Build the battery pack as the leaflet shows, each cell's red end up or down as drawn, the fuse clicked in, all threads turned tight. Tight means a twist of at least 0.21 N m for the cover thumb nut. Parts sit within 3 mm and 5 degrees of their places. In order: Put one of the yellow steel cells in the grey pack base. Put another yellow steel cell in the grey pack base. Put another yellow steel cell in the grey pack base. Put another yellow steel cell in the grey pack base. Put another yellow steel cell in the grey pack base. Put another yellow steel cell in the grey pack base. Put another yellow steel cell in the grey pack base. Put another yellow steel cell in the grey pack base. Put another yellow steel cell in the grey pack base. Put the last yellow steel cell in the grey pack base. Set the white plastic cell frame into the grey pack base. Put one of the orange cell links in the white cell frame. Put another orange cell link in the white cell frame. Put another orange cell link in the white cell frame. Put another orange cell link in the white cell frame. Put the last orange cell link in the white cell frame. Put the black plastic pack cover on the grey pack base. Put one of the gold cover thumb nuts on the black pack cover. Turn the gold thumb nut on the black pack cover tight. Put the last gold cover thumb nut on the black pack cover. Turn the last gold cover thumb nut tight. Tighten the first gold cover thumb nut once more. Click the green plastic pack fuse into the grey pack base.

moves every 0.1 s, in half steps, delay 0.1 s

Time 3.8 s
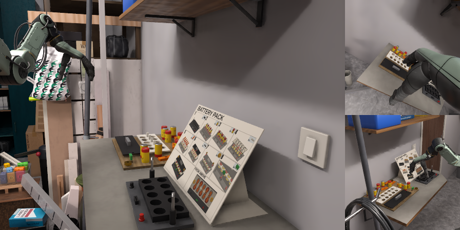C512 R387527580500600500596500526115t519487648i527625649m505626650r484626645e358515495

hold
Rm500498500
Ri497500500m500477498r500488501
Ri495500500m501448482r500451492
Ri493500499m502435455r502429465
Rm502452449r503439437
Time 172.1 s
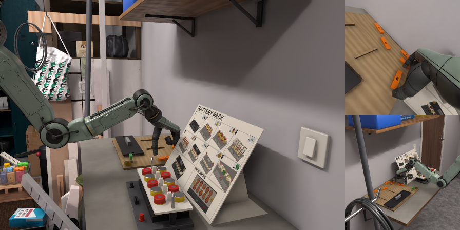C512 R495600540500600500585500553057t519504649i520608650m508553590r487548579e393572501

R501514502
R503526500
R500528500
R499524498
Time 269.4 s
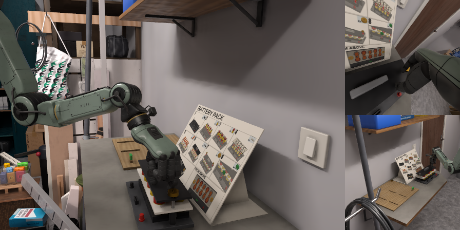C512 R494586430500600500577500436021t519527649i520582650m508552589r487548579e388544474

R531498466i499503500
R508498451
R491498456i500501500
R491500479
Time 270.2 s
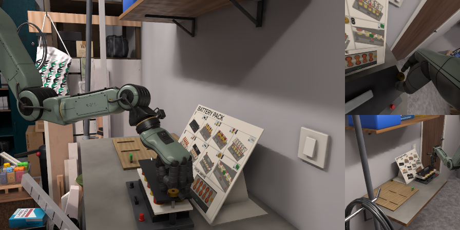C512 R500586420500600500577500436023t519527649i520586650m508552589r487548579e395540468

hold
R492500506
R486500511
R474500502
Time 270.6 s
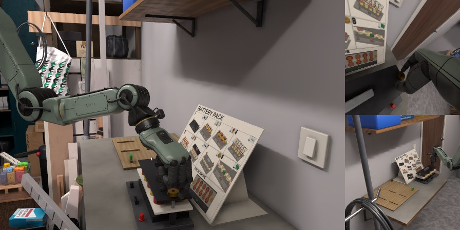C512 R499586421500600500577500436023t519527649i520586650m508552589r487548579e394540468

R467500493
R460500498i500495500
R461500512
R472500529i500493499
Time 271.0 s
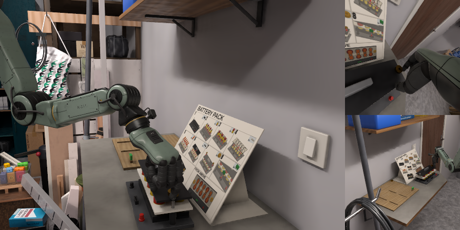C512 R492586421500600500577500436026t519527649i519591650m508552589r487548579e389543470

R489500541i501492499
R507502542i501492499
R527502538
R542502528
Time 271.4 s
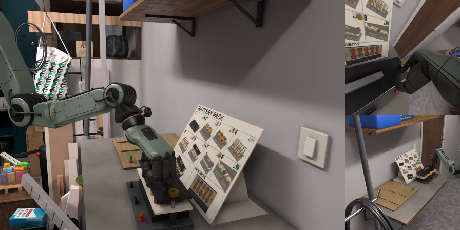C512 R491586428500600500577500436021t519527649i520582649m508552589r487548579e385546473

R549500518i499503500
R545498490
R536498465i499504500
R514498446
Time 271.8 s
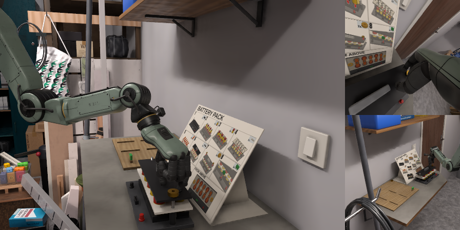C512 R501586429500600500577500436022t519527649i520584650m508552589r487548579e393542473

R494498444
R490500465
hold
hold
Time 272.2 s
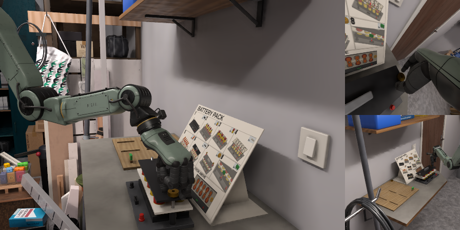C512 R501587420500600500577500436023t519527649i520586650m508552589r487548579e395539468

hold
hold
hold
R498468504500498500500
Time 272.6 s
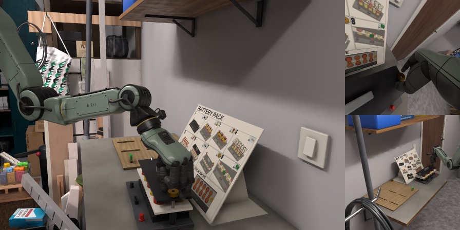C512 R501586420500600500577500436023t519527649i520586650m508552589r487548579e395539468

R497440515498496501500i500499500
R492434542497488502500
R485444569495478504500
R483468592494472505500
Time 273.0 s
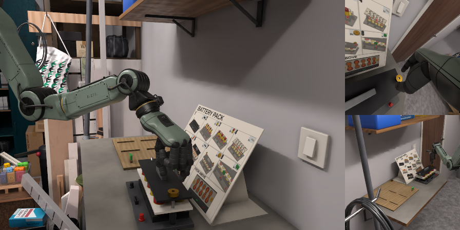C512 R499575426499600498581499441023t519527649i520585650m508552589r487548579e395540469

R480492604492468506500
R477506611492464506500
R477508611492464506500
R477508611492466506500
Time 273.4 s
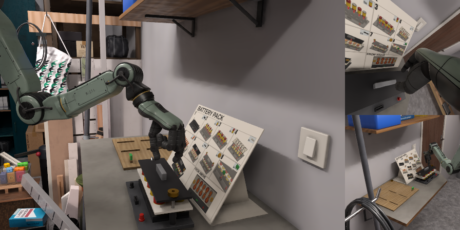C512 R495573449497600491593499463023t519527649i520585650m508552589r487548579e389545478

R477508611492466503500
R476508612492464503500
R474508611492464503500
R477508611491466502500
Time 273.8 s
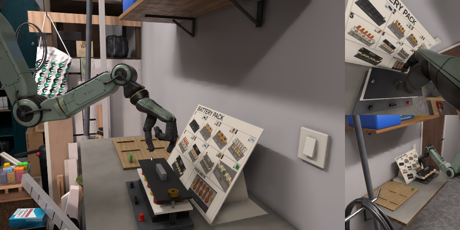C512 R490574473498599483599500489023t519527649i520585650m508552589r487548579e381549486

R479508610491466502500
R480510609493466501500
R483510609492464499500
R490512609492464499500
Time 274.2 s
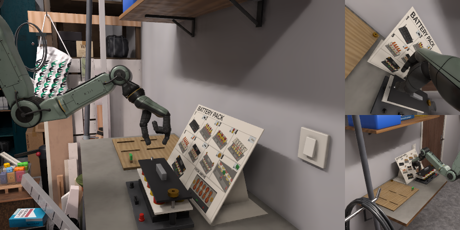C512 R486576496504597476599500514023t519527649i520585650m508552589r487548579e375551492

R498514605493466498500
R508516602493466498500
R520518601492464496500
R536522596492464496500
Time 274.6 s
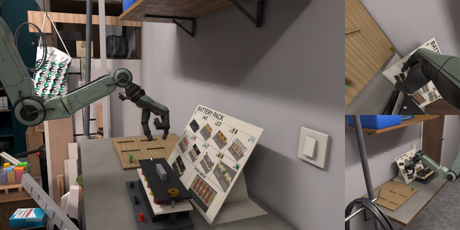C512 R486579519512595471592501540023t519527649i520585650m508552589r487548579e375551497

R552524586494466495500
R569528570496472495500
R584530554496476495500
R589528540499480496500
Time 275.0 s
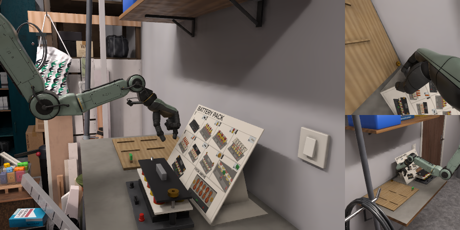C512 R500585536522592469580501560023t519527649i520585650m508552589r487548579e384546503

R586524529499484496500
R577524521499486496500
R567524519501488494500
R561524516501488494500
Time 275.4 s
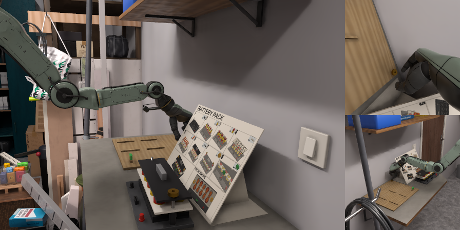C512 R518591543527591470572502569023t519527649i520585650m508552589r487548579e400536508

R548532513500490497500
R531546507
R516544501500498497500
R504522499
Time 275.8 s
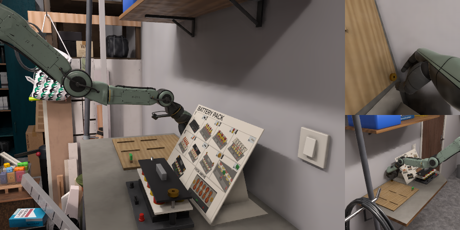C512 R526599546530591471568501573023t519527649i520585650m508552589r487548579e412527511

hold
hold
hold
hold
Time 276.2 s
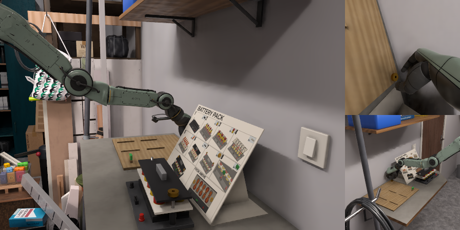C512 R527600546531591471568500573023t519527649i520585650m508552589r487548579e412526511

R502514499
R502526499
R502528499
R502522499
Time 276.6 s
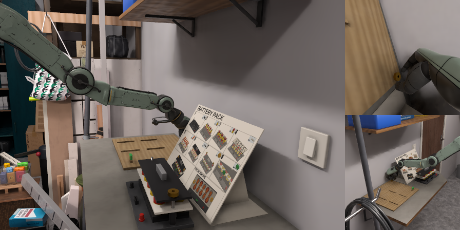C512 R527604546531591471568500573023t519527649i520585650m508552589r487548579e414524512

R499516498
R498510501
hold
hold
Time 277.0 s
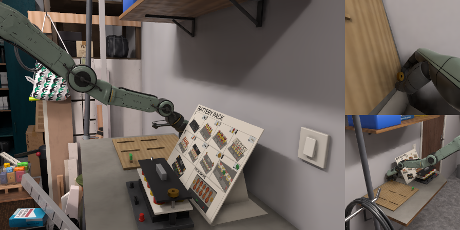C512 R527607546531591471568500573023t519527649i520585650m508552589r487548579e416522512

R500500500
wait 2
Rt500504500i500498500
Rt500505500i500496500
hold
Rt500505500i500496500
Rt500504500i500496500
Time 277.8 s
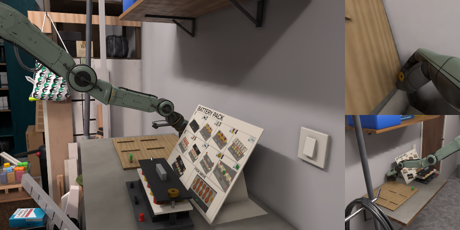C512 R527607546531591471568500573017t519531649i520583650m508552589r487548579e416522512

Ri500496500
Rt501504499i501496499
Rt501510497i501490497m500500497r500500497
R500502500501500502500m500499496r500500496
